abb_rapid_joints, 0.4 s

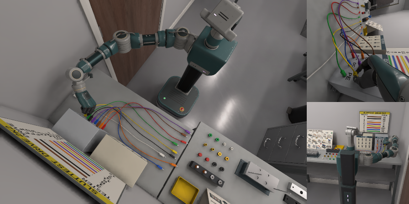R joints 87 54 -75 49 126 -68 -117, 709 -376 122, 67 2 -74, -2 100 1, 0, tips 15 37 124, 16 58 125, 7 45 63, -10 43 56, -22 42 51. Torso joints 598. Base. Camera 704 -1 1003, -28 -11 -95, -55 84 6
MoveAbsJ [87.5,53.8,-75.1,49.0,125.7,-68.4,-117.0], vmax, fine, tool0;
g_MoveTo 0.0;
Set_thumb [15.2,37.3,123.9];
Set_index [16.5,58.0,125.2];
Set_middle [6.7,45.1,62.6];
Set_ring [-10.5,42.9,55.8];
Set_little [-22.0,42.1,50.7];
Set_torso [597.9];
Set_base [0.0,0.0,0.0];

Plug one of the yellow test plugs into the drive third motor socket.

MoveAbsJ [87.9,50.7,-74.8,43.9,125.5,-69.3,-118.8], vmax, fine, tool0;
Set_thumb [19.2,67.2,110.0];
Set_index [21.7,28.1,110.2];
Set_middle [6.6,45.2,62.6];
Set_ring [-10.7,43.2,55.6];
Set_little [-21.6,42.1,50.6];
Set_base [-0.1,0.0,0.0];
